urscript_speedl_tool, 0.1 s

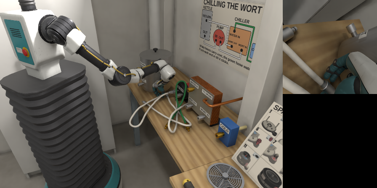R 90 708 1168, 22 97 11, -70 8 71, 25, tips 15 26 124, 24 65 125, 6 68 126, -10 40 66, -21 39 60. Base. Camera 726, -3 51 86, 100 5 0

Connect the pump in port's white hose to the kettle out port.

speedl(in_tool([0.001, 0.017, -0.001, -0.20, 0.01, 0.02]), a=5)
rq_move(185)
set_thumb([0.000, 0.000, 0.000])
set_index([0.000, 0.000, 0.000])
set_middle([0.000, 0.000, 0.000])
set_ring([0.000, 0.000, 0.000])
set_little([0.000, 0.000, 0.000])
set_base([0.000, 0.000, 0.00])
